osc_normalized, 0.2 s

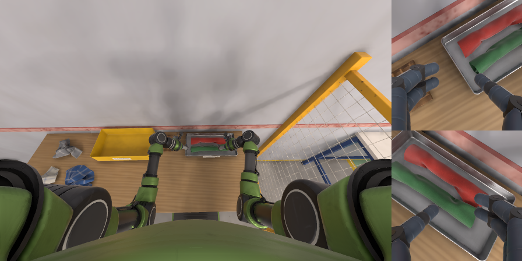R 516 -191 150, 52 27 -81, 62 -77 15, 50, tips 0 -34 145, 12 33 146, -12 33 147. L 508 94 166, 52 -23 -82, -57 -81 -14, 50, tips 0 34 146, 12 -33 147, -12 -33 147. Base. Head 0 58. Camera 102 0 978, 53 0 -85, 0 -100 0

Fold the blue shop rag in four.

[-0.032, -0.053, 0.076, 0.042, 0.012, -0.164, 0.20, 0.000, 0.000, 0.000, 0.000, 0.000, 0.000, 0.000, 0.000, 0.000, -0.041, 0.142, 0.067, -0.032, 0.004, 0.156, 0.21, 0.000, 0.000, 0.000, 0.000, 0.000, 0.000, 0.000, 0.000, 0.000, 0.000, 0.000, 0.000, 0.000, 0.000]
